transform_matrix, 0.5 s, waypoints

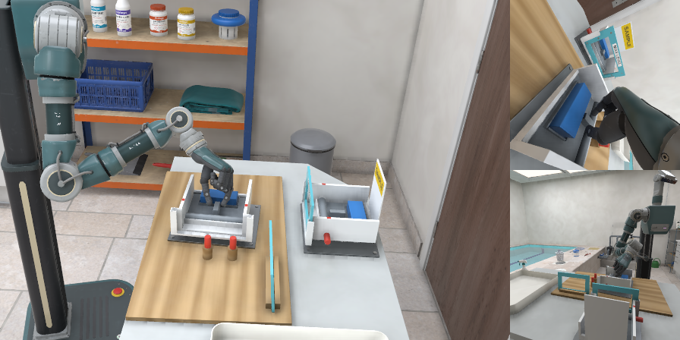R 411 -353 84, -13 -50 -86, 95 -32 4, 11, tips 15 29 125, 15 65 126, 7 45 64, -10 42 57, -22 40 52. Base. Camera 190 -1514 874, 23 83 -51, 97 -24 5
matrix: 0.295 0.947 -0.130 0.411 0.807 -0.319 -0.497 -0.353 -0.512 0.041 -0.858 0.084; gripper: 0.011; thumb: 0.015 0.029 0.125; index: 0.015 0.065 0.126; middle: 0.007 0.045 0.064; ring: -0.010 0.042 0.057; little: -0.022 0.040 0.052
base: 0.000 0.000 0.000

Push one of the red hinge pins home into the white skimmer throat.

matrix: 0.408 0.910 -0.072 0.402 0.880 -0.413 -0.234 -0.381 -0.243 0.032 -0.969 0.125; gripper: 0.019; thumb: 0.015 0.023 0.125; index: 0.015 0.070 0.126; middle: 0.006 0.043 0.074; ring: -0.010 0.041 0.063; little: -0.021 0.039 0.058
